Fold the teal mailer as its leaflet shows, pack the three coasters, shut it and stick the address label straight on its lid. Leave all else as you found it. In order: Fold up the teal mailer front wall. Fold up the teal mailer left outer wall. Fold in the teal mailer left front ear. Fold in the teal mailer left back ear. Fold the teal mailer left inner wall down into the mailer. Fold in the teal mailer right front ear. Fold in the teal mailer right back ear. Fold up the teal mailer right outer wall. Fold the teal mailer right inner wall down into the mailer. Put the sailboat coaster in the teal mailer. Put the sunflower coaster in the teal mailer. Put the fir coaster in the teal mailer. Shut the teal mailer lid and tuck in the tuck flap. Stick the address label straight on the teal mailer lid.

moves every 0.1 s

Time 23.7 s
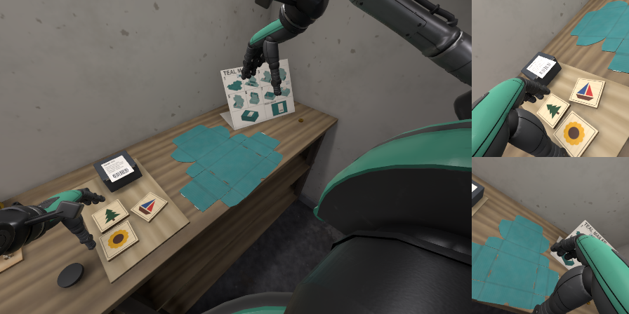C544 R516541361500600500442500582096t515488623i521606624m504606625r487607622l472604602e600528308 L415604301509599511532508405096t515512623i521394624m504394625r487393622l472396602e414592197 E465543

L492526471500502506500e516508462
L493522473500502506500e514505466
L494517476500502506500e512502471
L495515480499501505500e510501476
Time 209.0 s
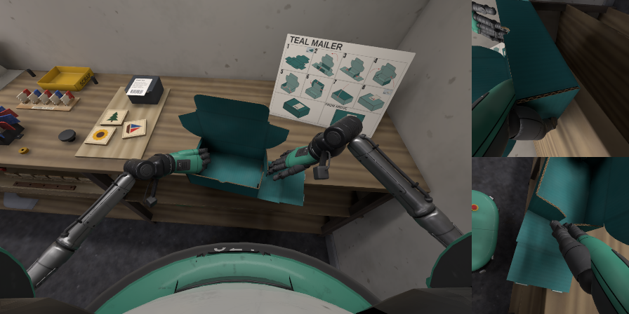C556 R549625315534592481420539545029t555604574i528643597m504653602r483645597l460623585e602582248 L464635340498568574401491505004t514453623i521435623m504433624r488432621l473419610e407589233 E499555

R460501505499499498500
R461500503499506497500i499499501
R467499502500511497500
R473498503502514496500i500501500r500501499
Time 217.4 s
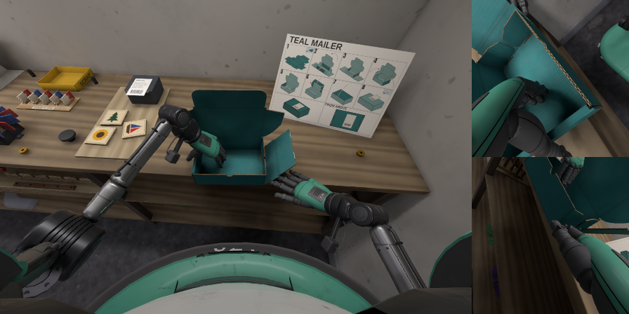C556 R549639305497598517427486567027t555604574i528641599m503651605r483642601l460621588e580586198 L472632337471595512405470504094t515506625i519393624m503402626r488399622l472400604e423588263 E499555

R486472515495492496500i498501498m500503496 Li503511503
R486470508i498503497m502504496 Li503510503m501496500
R490469505499497499500i497502497m503504495 Li504510502
R493468502i497504496m504505494
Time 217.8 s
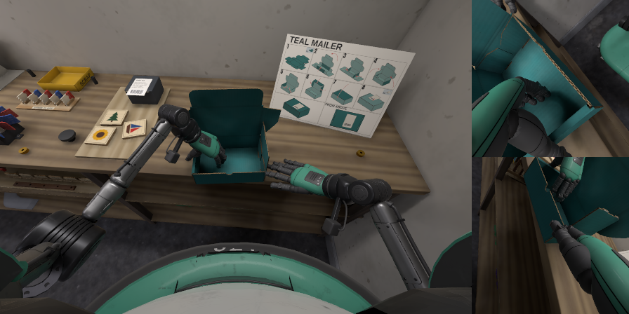C556 R545627308500599514423491563027t555604574i526642598m501651605r483642601l460621588e583589207 L472632337471595512404471504093t515508624i520399625m504400626r488399622l472400604e423588264 E499555

R493469502499499499500l500502497e501504510 Li502504501m500497499r500501500l500498499
R488474501498500498500i501500499m505505493 Lt500494501i501504501m500500499r500505500l500503501
R481480502497500498500i501499501m505505493 Lt500491502m500501500l500504502
R473489501496501496500i501499501 Lt500492502
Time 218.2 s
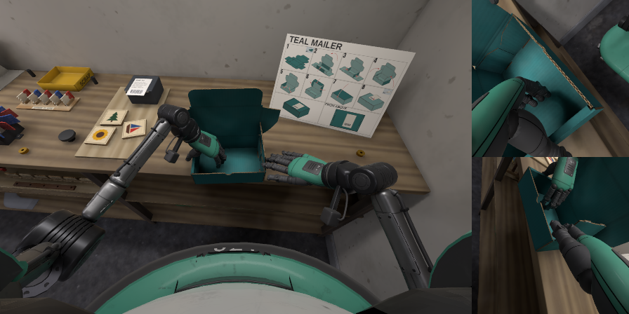C556 R541618308504599510424496565025t555604574i526644596m499645609r483642601l461620588e582591211 L472632337471595512404471504092t515507624i520400625m504400625r488403622l472402606e423588263 E499555

R466497499495503494500m507512487 Lt500495501i501502501m500501500
R465506495493505494500m507515485 Lt500495502i501501501
R467513492492507494500m518517484 Li502499500m500499500
R473516490491508494500m524517483r503503496 Lt500491502
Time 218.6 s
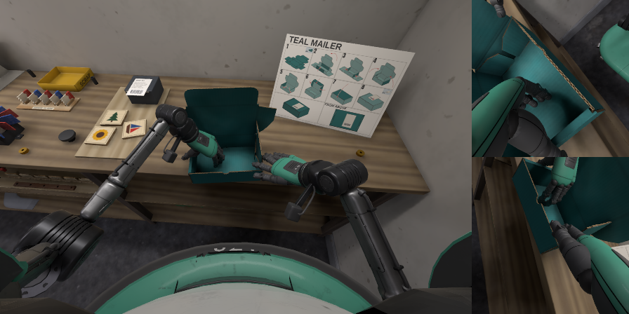C556 R533619306513599503437506578025t555604574i527643597m483646606r474642600l461620588e575595215 L470632337471595512404471504096t515516622i519404627m504400625r488404622l472403606e422588264 E499555

R479515489491506495500m529515486r507503497 Lt500485504i502499500m500500501
R484511491492500496500m534514484r504502497 Lt500477505i502503501m500503500
Rm536509490r508503497 Lt500474505i502504501m500504500
Rm539507492r503503496 Lt500479504i502502500m500503500
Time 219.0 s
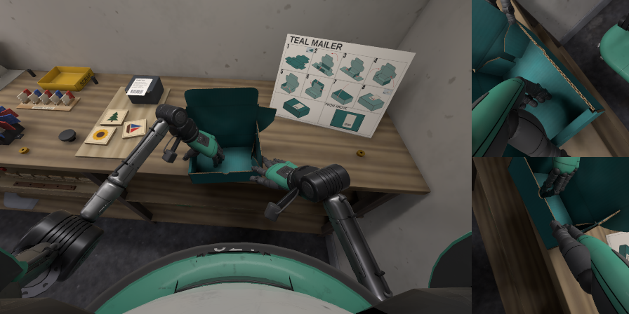C556 R531622304516599496447512584029t555604574i527643597m481654597r476640603l461620588e570596214 L471632337472595512404471504092t515511623i519404627m504403626r488404622l472403606e423588263 E499555

R491503499497491500500m542507492r503504495 Lt500484504i502501500m500499500
Rm545506492 Lt500488503i502500500
Rm548505492 Lt500490503i502499500m500497500
R493503499497490499500 Lt500490503i502498500
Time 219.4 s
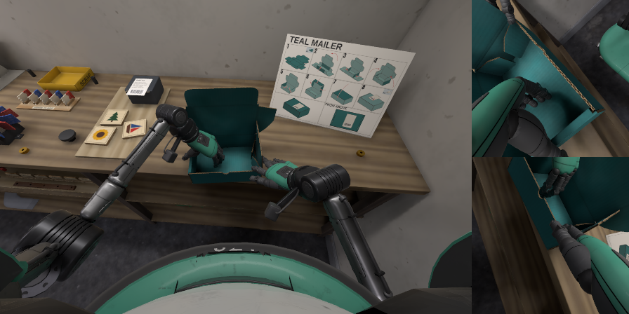C556 R531622304516599496447512584029t555604574i527643597m481653597r476640603l461621588e570596214 L471632337471595512405470504096t515515622i519404626m504401626r488404622l472403606e423588264 E499555

R504503500498488500500m548504493
R516504502500485502500m548504494e519495500 Lt500482505i502501500m500501500
R522504504501483503500m546503494r503504495 Lt500472506i501505501m500504500
R521505506502482503500m539501493r504504496 Lt501463505i501511501m500507500
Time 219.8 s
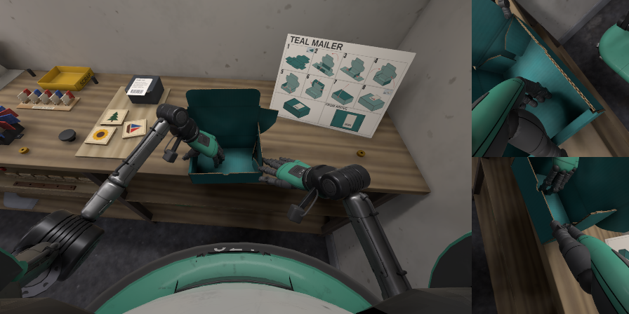C556 R539623305513599501437508577031t555604574i530644597m497657598r480641602l461621588e576594212 L471632337471595512405470504094t514511623i521403626m504403626r488404622l472403606e423588263 E499555

R518506509502480503500i499501499m532502491 Lm500505500
R517506513503478504500i496500500r502503496 Lt501474503i500508501m500501500
R515506516503477505500m529500492 Lt501487502i500498500m500497500
R513505517504478506500i491499502m529499494 Lt501494501i500493499m500496500
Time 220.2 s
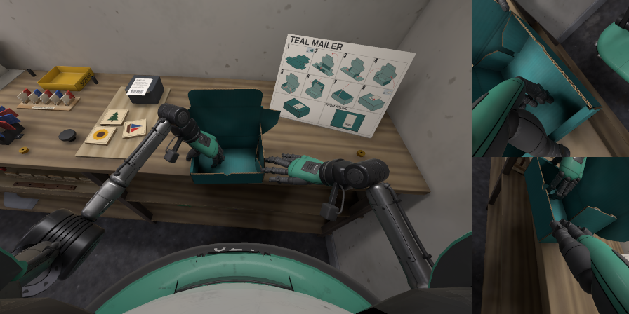C556 R546624311506599508420499559030t555604574i538644594m502655597r483642601l461621588e586591216 L471632337469594512405468504077t514501625i520413628m504404626r488404622l472403606e423588264 E499555

R511503519503479507500i488498503m529499495r500500499 Lt501497501i500491499m500496500
R509501521503480508500i486498503m525500495r500500499 Lt501498501i500490499m500497500
R507500522502481508500i484499503m522501495 Lt501499501i501488499m500496500
R506499522502482509500i484499502m518507489r499504495 Lt501498501
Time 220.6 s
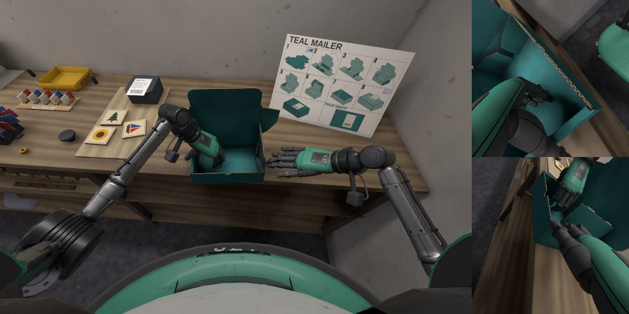C556 R549625319492599512408488537026t555604574i530642598m521649601r483640604l461621588e592590225 L471632337470594512405469504088t514509624i520410628m504401626r488404622l472403606e423588264 E499555

R503496521502483510500i492500500m510505494 Lt501496501i501490498
R500492519502485511500i496501499m505509489 Lt502490502i500494498m500500499
R492491514502489509500i498502498m502504496r500504495 Lt502485503i500498499m500502500
R484492509503494505500m499503496 Lt501485503
